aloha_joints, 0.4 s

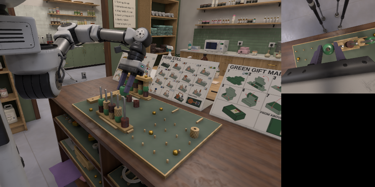R joints -57 110 81 123 41 98 112, 515 -57 211, -49 -1 -87, -1 100 0, 35. Torso joints 605. Base. Camera 137 -560 431, 64 68 -36, 73 -68 1
[-0.994, 1.924, 1.412, 2.144, 0.714, 1.704, 1.949, 0.31, 0.605, 0.000, 0.000, 0.000]

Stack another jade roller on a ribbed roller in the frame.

[-0.991, 1.908, 1.436, 2.153, 0.740, 1.691, 1.950, 0.20, 0.605, 0.000, 0.000, 0.000]
